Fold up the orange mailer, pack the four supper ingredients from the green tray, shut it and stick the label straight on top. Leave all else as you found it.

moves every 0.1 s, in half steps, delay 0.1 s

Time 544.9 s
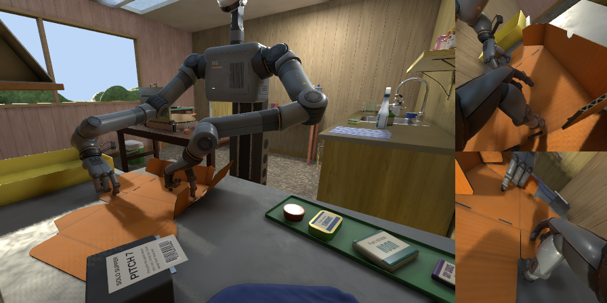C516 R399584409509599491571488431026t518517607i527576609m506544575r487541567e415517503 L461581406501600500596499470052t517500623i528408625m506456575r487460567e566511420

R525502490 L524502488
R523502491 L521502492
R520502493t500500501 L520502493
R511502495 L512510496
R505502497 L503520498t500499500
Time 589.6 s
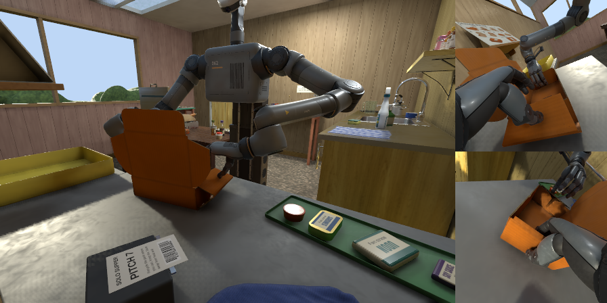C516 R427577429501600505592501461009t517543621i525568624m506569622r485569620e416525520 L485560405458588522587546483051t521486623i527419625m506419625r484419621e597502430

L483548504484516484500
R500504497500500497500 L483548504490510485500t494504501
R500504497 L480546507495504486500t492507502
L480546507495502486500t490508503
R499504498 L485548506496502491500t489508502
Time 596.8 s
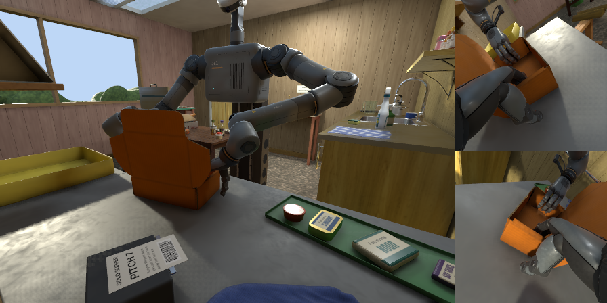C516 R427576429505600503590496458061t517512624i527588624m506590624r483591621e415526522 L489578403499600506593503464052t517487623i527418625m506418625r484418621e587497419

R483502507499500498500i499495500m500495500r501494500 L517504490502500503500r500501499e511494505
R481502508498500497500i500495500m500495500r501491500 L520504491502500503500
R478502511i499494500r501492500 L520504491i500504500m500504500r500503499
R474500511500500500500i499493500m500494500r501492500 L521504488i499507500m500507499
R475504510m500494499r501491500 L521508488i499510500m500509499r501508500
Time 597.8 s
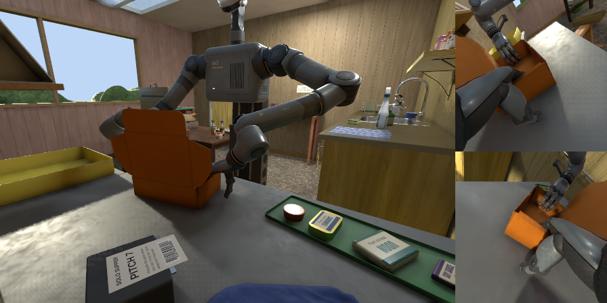C516 R423578431506600502591495459057t517512624i527586624m506586625r484586621e415525522 L492579403493599508592509463059t517487623i527412624m506412625r484413621e589497420

R479532508i499491500r501488499 L522538487i498519499m500518498r501515499
R477534509r501488499 L525538487i498519499m500518498r501515499
Ri499492501 L527538486i498519499m500518498r501515499
Rm500497500r501488499 Li498519499
Li498519498m500517498r501514499
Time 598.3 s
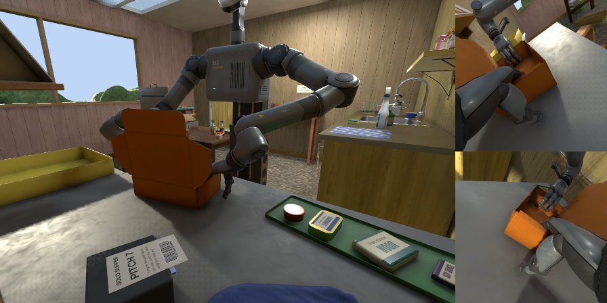C516 R424578430508600500591493459054t517513624i527584625m506583624r484583621e415525522 L490579403490599508592512463053t517487623i527417624m506417624r484418621e588498421

Rm500498500 Li498519498m500517498r501514499
Rm500499500 Li498519498m500517498
R475534510 L530540484i498519498m500517498
R475538510 L530542484i498519498m500517498
R475540510m500500499 L530542484i498519498m500517498
R475540510r501488499 L530544484i498519498r501513499
Rm500501500 Li498519498
R475540510 Li498519498
Rm500501500
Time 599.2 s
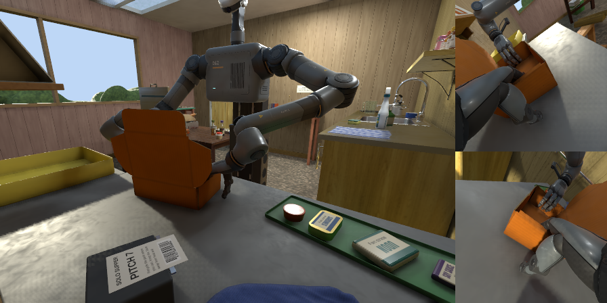C516 R424578430508600500591493459055t517513624i527583625m506585624r484582621e415525521 L490579403489599507592513463051t517487623i527419624m506419624r484420621e588498421

Rm500500501 L532544482500496486500r501512499
Rm500498500 Li498519498
Rm500497500r501489500 Lr501511499
R477538509m500497500 L530542484
R483530507i499493500 L524534485
R486518505m500498500 L521524488
R488508504i500495500m500498500r501490499 L521516488r501510499
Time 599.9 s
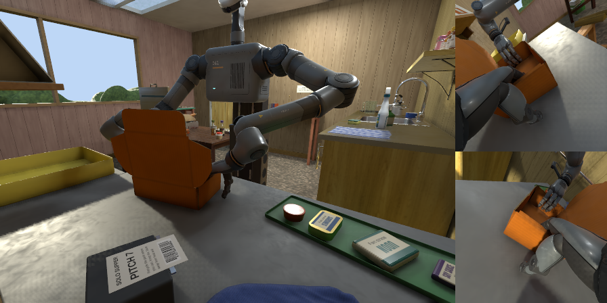C516 R424578430508600500591493459053t517513624i527582625m506583625r484582621e415525522 L490579403490599507592512463050t517487623i527420625m506420624r485421621e588498421

R488500504m500498500 L522508487m500513498r501508499
R485494506i500497500m500497500 L526502484i499515498m500512498
R480492507 L528500485r501507499
R474492508r501490498 L530500486i499514498m500511497r501506499
R471494511 L530504486m500511497
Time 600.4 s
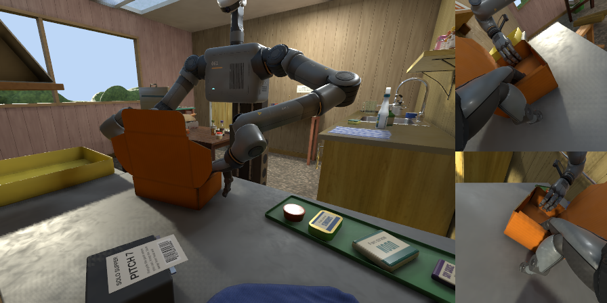C516 R425577430507600502591495459054t517513624i527584625m506583625r484583622e415525522 L491577403493599508593509464049t517487623i526421625m506421625r485421621e589496420

R471500511m500495499 Li499515498m500511497r501506499
R474504508m500494498r501488498 L524514486
R474506508m500493498 L522518487r501508498
R474510508m500492498r501487498 L525520487i498517497r501509498
R474514508 L525524487m500514496
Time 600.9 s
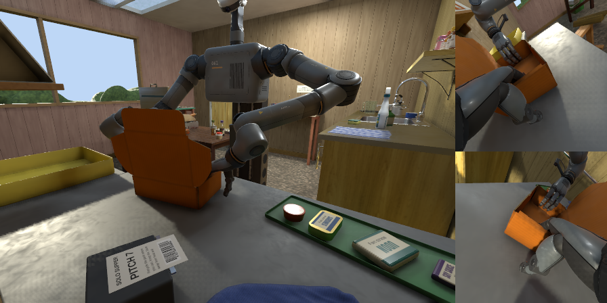C516 R424577431506600503591496460055t517513624i527585625m506584625r484584621e414525522 L491577403493599508593509464052t517487623i527418625m506418625r484418621e589496420

R474516508m500491498r501487497 L525528487
R474522508 L525530487i498518497m500515496
R474528508 L525536487r501510499
R473530510i499493500m500492499r501488498 L525538487
R473532510 L527538486m500514498
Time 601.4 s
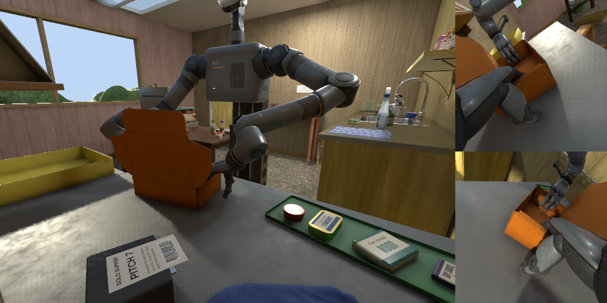C516 R424578430507600501591494459054t517513624i527584625m506582624r484582620e415525522 L491579403492599508593511464051t517487623i527419624m506419624r484419620e588498421

Rr501489499
hold
Ri499494501
Rr501490499 Lm500513499r501508500
R471532511i499494501m500493500 L527538486
R473534510
R473538510 L527540486
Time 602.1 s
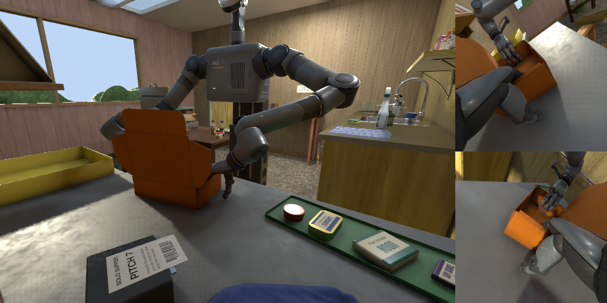C516 R424578430508600500591493459053t517513624i527584625m506581625r484581620e415525522 L491579403490599507592512464051t517487623i527419624m506419624r484419621e589498421

R473542510r501491500 L525542487
R473544510 L525544487r501508500
Rr501492500 Li498517499m500513499
hold
Rm500495499r501493499 Li498516499m500513500
hold
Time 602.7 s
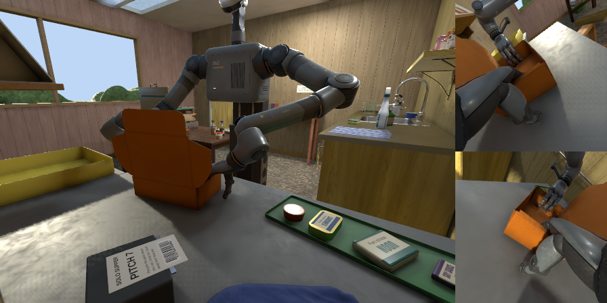C516 R425578430508600500591492459053t517513624i527584625m506580624r484580621e415525521 L491579403489599507592512464051t517487623i527420625m506420625r484420621e588499421

R471542511i499493500r501494499 Lr501507500
R471538511 L527540486m500512499
R469534512m500496500r500495500 L528536485
R466530511 L528532485r501507500
R466526511 L530530484
R466524511 L530526484
R465520513m500495499r500494500 L530524484
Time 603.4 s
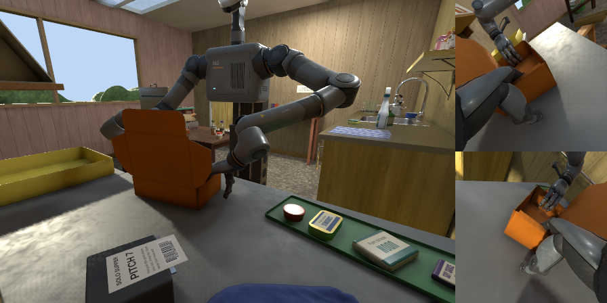C516 R424578430507600501591494459054t517513624i527584625m506581625r484582621e415525522 L491579403490599508592512464053t517487623i527418625m506417625r484417622e589498421

L530524484
Lm500515497r501510499
Li498520497m500516497r501511499
Ri499492500r501494499 Li498521497r501512499
Rm500493498 L527524486m500517496
R473524510 L519520489i498522497m500518496r501513498e502490496
R479524505r501493499 L510516493i498522496
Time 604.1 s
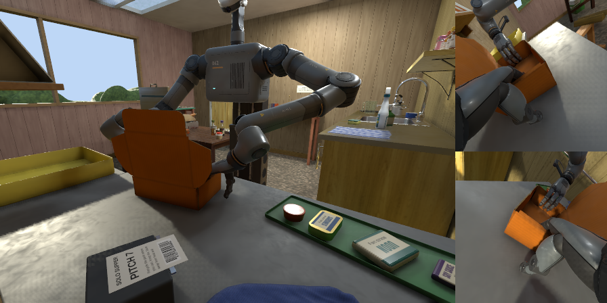C516 R424578431506600501591495459054t517513624i527584624m506582625r484583621e415525522 L491579403491599508593511464054t517487623i527417625m506416625r484417622e589497421

R484526502 L504512495m500517496r501512498
R490528500m500493499 L500508497
R488532501 L504506495
R487536502 Li499513498m500509498r500504499
R487538502i500497501 Li499511498m500507498r500502500
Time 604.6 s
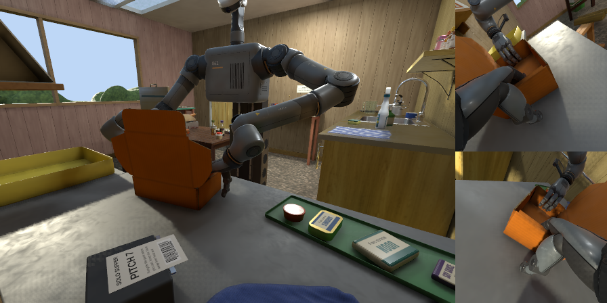C516 R425579430508600500591493459051t517513624i527580625m506580624r484580620e415526522 L489578404494600507593508464045t517487623i526426624m506426623r485425620e587497420

R487540502i500498501m500496500r500497500 Li499509498m500505498r500501500
R485540503i500499500m500497500 Li499508499m500504499r500500501
R485538503i500499500r500499501 Li499507499m500503499r500499500
Ri500499500m500499501r500500501 L509508491i499506499m500503499r500498500
Rt500500499 Li499506499m500503499r500498500
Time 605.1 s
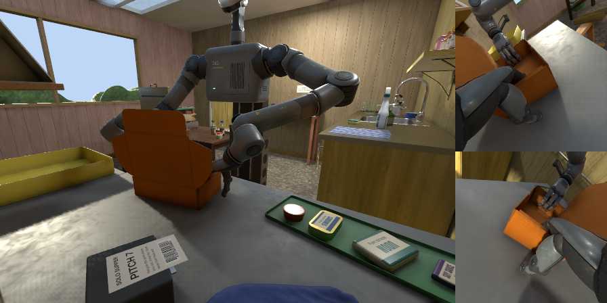C516 R425579430508600499591492459051t517513624i527581625m506578624r484579620e416526521 L490578404494600507593508464046t517487623i526424624m506424624r485424621e588497420

Ri500499500m500499501r500500501 Li499506499m500503499r500498500
R491538501i500499500m500499500 L507506493t500506500i500499500m500496500r499492500
R496538498i500500499m500499500r500501500 L511506495t500510500i501494501m500491500r499489500
R498534497t499500500m500501500 Li501493501m500490500r499489500
R498530497i500501500 L505510497502498499500t500505500i500495500m500492500r500495500
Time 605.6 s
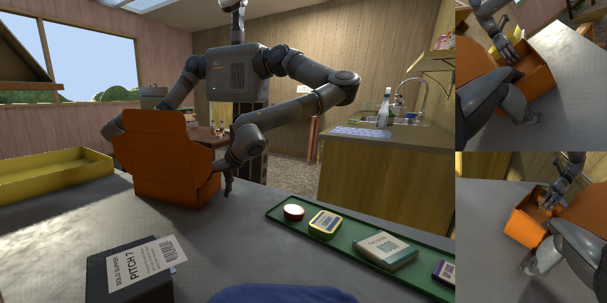C516 R425580429508600500591493459052t518512623i527582625m506579625r484581622e416526521 L491578403495600507593507465058t517492624i527418625m506417624r484415621e589496420

R499526498 L504512495i500497500
R497524500m500502501r500501499 L503512493i500497500m500499501
Rt497501501i500501500 L503516493
Rm500502501 L504522492
Rt497501501m500502501 L507524493
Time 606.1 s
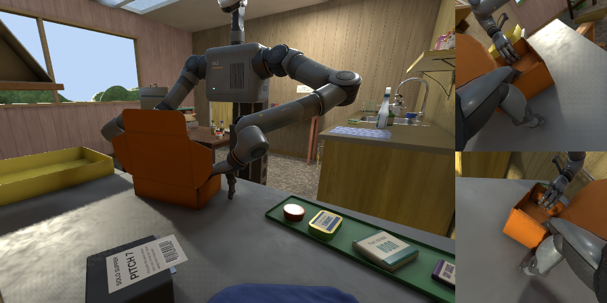C516 R425580429506600501591495458053t518512623i527583625m506579624r484582621e416526521 L492580403495600507594507466071t516497624i528410625m506410625r484410621e589497421

R496524501t497501501m500502501 L509528491
R494524502m500502501 L513528491i500502500
R491524501t497500500m500502501 L518526487
R490524503t497499500r500500501 L524526485i500504500
R485522503 L528524485m500501499r500501500
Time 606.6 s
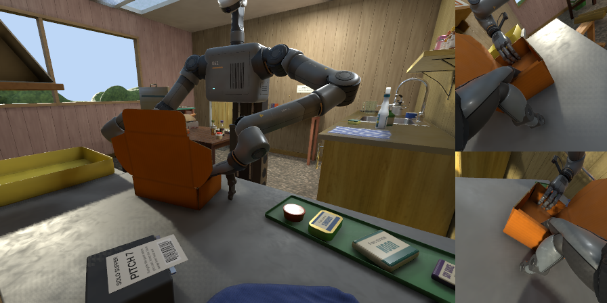C516 R425580429506600502591495458053t517514624i527585625m506581624r484583620e416525521 L493580403494600507593508465071t517496624i528407624m506409625r483409621e589497421

R483522504t496498500i500498500 L532522482i499506501
R482520506t496497500 L533522481i499508501r500503500
Ri500497501m500500501r500497500 L533522481i499510502m500504500r500504501
Rt497496500i500496501 L533522481i499511502
Rm500499501r500496500 Li499512502m500505500r500505501
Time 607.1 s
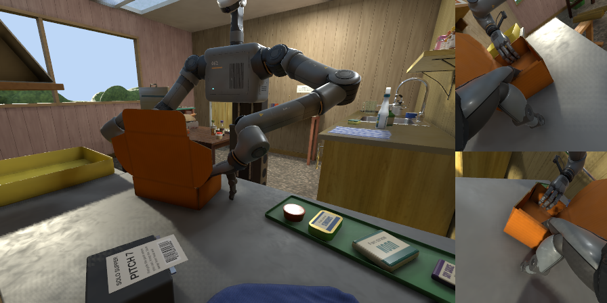C516 R424580430505600502591496459054t516514624i527587625m506582625r484584621e416525521 L494580403497600506594505465074t517497624i528405623m506407624r483407621e590496420

Ri499494500 Li499513502m500506500r501506501
R483520504t499496500 L532522482t500497500i499509502m500502500r500502500
R487520502i499494500m500499501 L522516487501500502500t500495500i499505501m500501500r500501500
R490520500r500496500 L511508492i500504501m500501500r500501500
R496518498t500496499m500499501 L498502497502498503500t500496500m500501500r500501500
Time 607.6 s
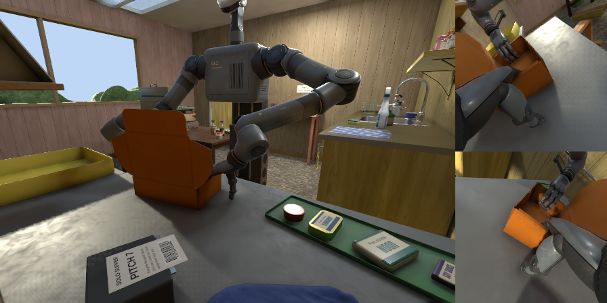C516 R424580429506600502591496459053t515513624i527583625m506582625r484583621e416525521 L494580402499600505594503465072t517493624i528405624m506406624r483406621e589496420

R498518497 L487496502t500496500m500501500r500501500
L481494504t500496500
R497516500t499500500 L476494504t500498500i500504501m500501500r500501500
Rt499501500i500501500r500501500 L478496503502502503500t501486499i499511501m500505500r500503500
R496516501t499502500m500502501 L482500503501502502500t502472495i499519500m500509500r500505500
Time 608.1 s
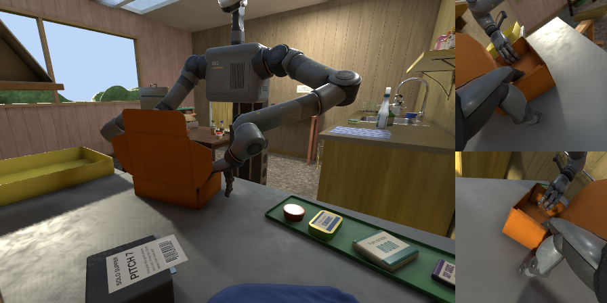C516 R425580429507600501591494459054t516509623i527580625m506579624r484580621e416526521 L491578404498600506594504466065t517489624i528408625m506406624r483407621e589496420

Rt500502501i500502500r500501500 L490502500t503464490i498523498m500512499r500506500
Rt500503501i500502500m500502501r500501500 L496502498t502476493i499517498m500508499r500506500
Ri500502500m500502501r500501500 Lt498523504i500496499m500504500r501507500
R498518501 Lt498534506i501490500
Rt499502500i500501500r500501500 Lt498533504i501489500m500500501
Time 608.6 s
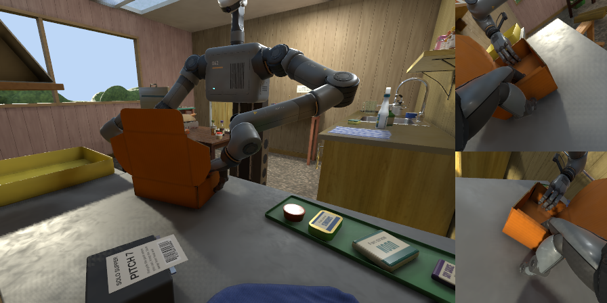C516 R425580429507600501591495458054t517511624i527583625m506581625r484582621e416526521 L489578404497600506594505465023t519462619i526426624m506419624r484415621e587497420

R500518500i500501500 L500502497t499512500
Rt500503500 Lt499500500i500500501
Lt500496500i500502500
Li500503500m500502500r500501500
Rt500504500 L495504496t500494500i500504500m500501500r500505500
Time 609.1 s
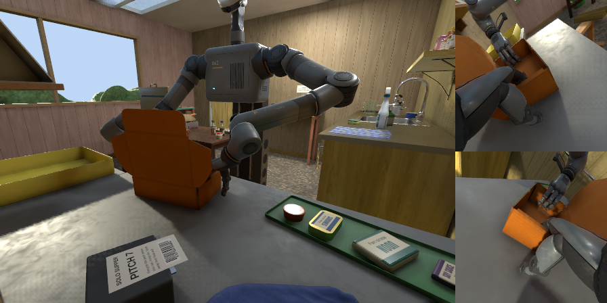C516 R425580429506600502591495458055t517511624i527584625m506581625r484583621e416525521 L489578404497600506594505465055t516489623i527417625m506417625r484418621e587497420

L491506494499502496500i500505500
Ri500499500 L488508494i500505500r500501500
Rm500502501 L489508495499500496500t500496500i500499500r500498500
Rt500505500 L492510499498500494500i500498500
Rr500499500 L493508500t500497500
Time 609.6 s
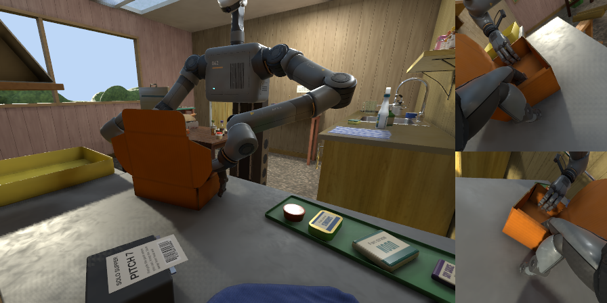C516 R425580429506600502591495458055t517511624i527584625m506581625r484583621e416525521 L487579404499600506593503464046t516483623i526422625m506418625r484420621e585498419

Ri500499500 L493508500498500497500t500497500
L494506499498500497500t500497500
Rt500506500 L496504501499500496500t500497500m500499500
L497504500t500497500m500499500
Lt500497500
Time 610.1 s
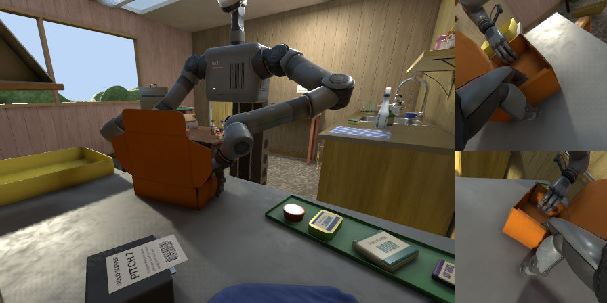C516 R425580429506600502591495458055t517511624i527584625m506581625r484582621e416525520 L486580404503600504593499464043t517479623i527420625m506419625r484419621e583499418

hold
Rt500507500 L499504498t500497500
L500504497
R497518500i500499500 Lt500498500
R496520498 L502504496t500498500
R496522498 L504504495501500502500t500498500
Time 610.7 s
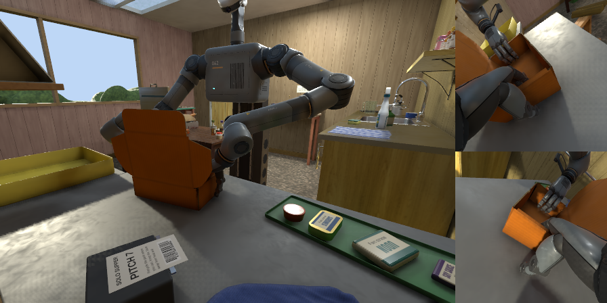C516 R424580429506600502591495458054t517512624i527584625m506581625r484582621e416525520 L486580404503600504593499464039t517474623i527419625m506418624r484419621e583499418

R494522499 L504504495501500504500t500498500
R493522500t499506499 L504502495503500508500t500498500
R491522501 L505502494505500511500
R491522501 L505502494506500513500
Rm500500501 L503502493505500511500t500499500i500501500e508498504
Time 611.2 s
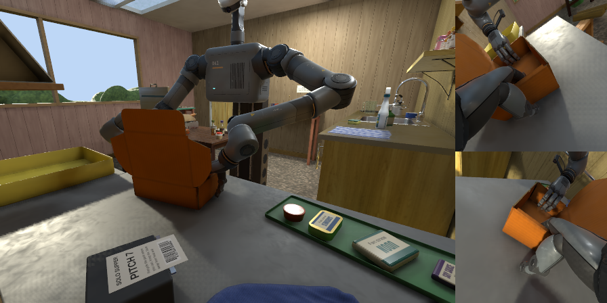C516 R424580429506600501591495459052t517514623i527584625m506582624r484582621e416525520 L488580404497600506593505464037t517471623i527419625m506417625r484419621e586499419

Rt499503500 L501502494504500509500t500499500i500501500
Rt499502500 L499502496505500507500t500499500i500501500
Rm500499501 Lt500501500m500501500
Rt498501500 L498502497501500502500t501494498i500506500m500503500r500501500
Lt502485495i499511499m500506499r500503500
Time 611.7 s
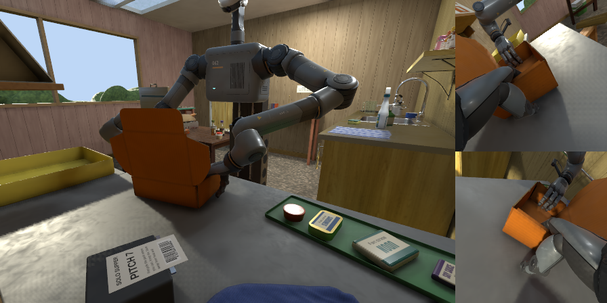C516 R424580429507600501591494459051t517515623i527584625m506583624r484583621e416525520 L488580403489599510593514465036t517470623i527418625m506418625r484418621e587499421

Rt498500500m500498501 Lt502479492i499515498m500508499r500504500
Lm500506499r500504500
Rt498499500 Lt501488496i499511498m500508499r500504500
Rt498498501 Lr500504499
Rm500497501 Lt501488496i499510498m500507499r500504499
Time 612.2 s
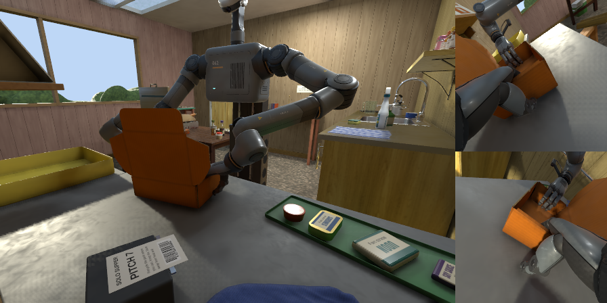C516 R424580429507600501591494459052t517515623i527583625m506582624r484582621e416525520 L488580403488599509592514465016t518457619i526427624m506423624r485423621e587499421

Rt498498501 L498502497502500503500t502487495i499512498r500503500
Rt498497501 L499502496505500507500t502487494i499512497m500505499r500503500
L501502494505500511500t502487494m500504500
Rt497496500 L501502494506500513500t502486494i499512497r500503500
L503502493506500513500
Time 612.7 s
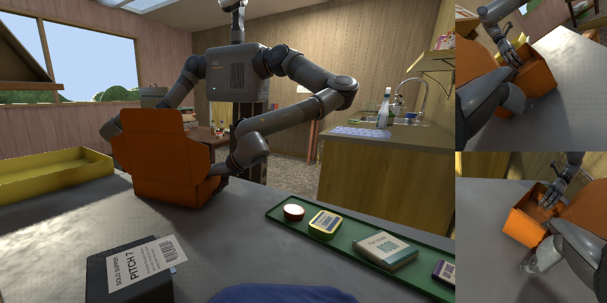C516 R424580429507600501591494458051t517515624i527583625m506582625r484582621e416525520 L489580403484598511592519465011t518456620i526429624m506428623r485427620e588500422

Rt497495499m500497500 L504498492506500515500i499510498
Rt497495500i500500501 L505496494506500515500
Rm500496501 L504496495506500515500t503483493r500502500
Rm500496500
Ri500498500
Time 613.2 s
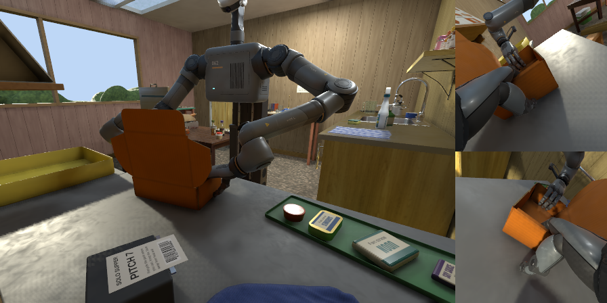C516 R425580428507600501591495458054t517513624i527585625m506582625r484583621e416525520 L489581403478597514591525466012t517458621i526430624m506429624r485428621e589502424

Rt496496500m500496500
hold
R490522503i500498499 L502496496504502509500t503485494i500508499m500500499
R493524500t496496499m500495500 L498496497500502500500t503487495i500506499m500499500
R496524498 L492496499496500488500t502489495
